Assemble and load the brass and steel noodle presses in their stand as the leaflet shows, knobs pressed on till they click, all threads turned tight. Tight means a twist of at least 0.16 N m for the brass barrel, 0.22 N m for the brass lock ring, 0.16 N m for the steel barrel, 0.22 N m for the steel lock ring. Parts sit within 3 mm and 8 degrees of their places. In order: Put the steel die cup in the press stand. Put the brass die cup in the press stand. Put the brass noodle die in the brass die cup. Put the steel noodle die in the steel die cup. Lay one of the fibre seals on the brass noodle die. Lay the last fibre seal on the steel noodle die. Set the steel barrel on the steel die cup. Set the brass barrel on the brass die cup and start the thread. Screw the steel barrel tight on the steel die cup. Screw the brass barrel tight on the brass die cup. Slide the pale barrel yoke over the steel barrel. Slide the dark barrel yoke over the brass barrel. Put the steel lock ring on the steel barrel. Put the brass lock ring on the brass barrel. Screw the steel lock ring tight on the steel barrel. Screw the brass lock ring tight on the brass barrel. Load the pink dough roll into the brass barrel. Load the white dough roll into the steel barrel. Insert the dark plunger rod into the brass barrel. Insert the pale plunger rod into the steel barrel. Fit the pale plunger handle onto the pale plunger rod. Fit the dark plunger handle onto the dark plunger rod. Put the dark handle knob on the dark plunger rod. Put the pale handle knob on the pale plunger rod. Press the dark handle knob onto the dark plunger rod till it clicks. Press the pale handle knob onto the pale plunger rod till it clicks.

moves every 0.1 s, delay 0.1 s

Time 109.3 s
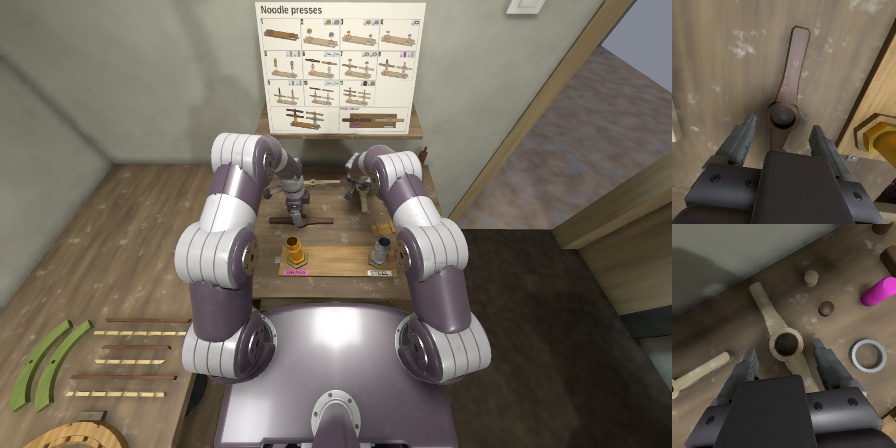C557 R529673413516586549595500469077e533582331 L469675372500600500501500400077e464567324 E500557

hold
R503511503 L499512500
R505522507501501500500 L498524500500501500500
R505522508 L499524501
R504514506 L500516500
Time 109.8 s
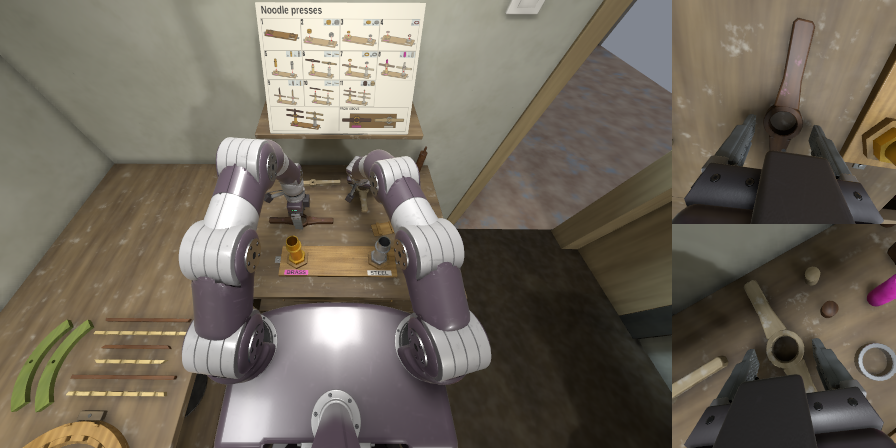C557 R530679415516586549595500468077e534587333 L468682372500600500500500400077e464571326 E500557

R502506502500500500500 L500507498
hold
hold
L500499499500500500469
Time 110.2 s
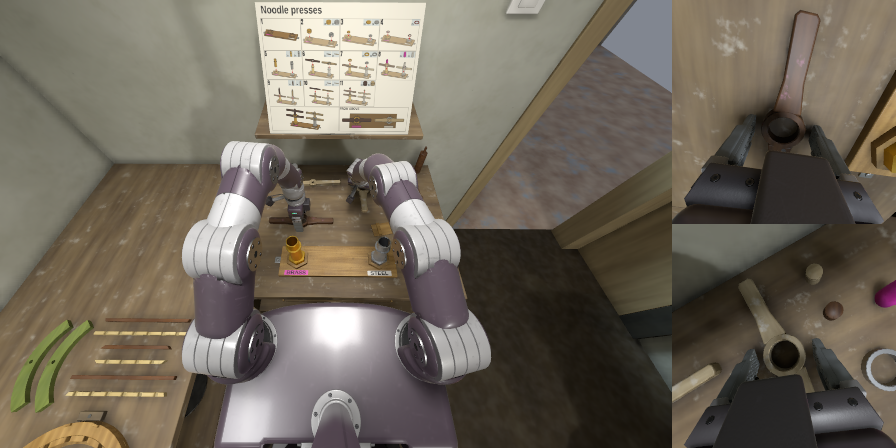C557 R531682416516586549595500468077e534591334 L468685372500600500500500400077e464574328 E500557

hold
hold
hold
R500499499500500500469
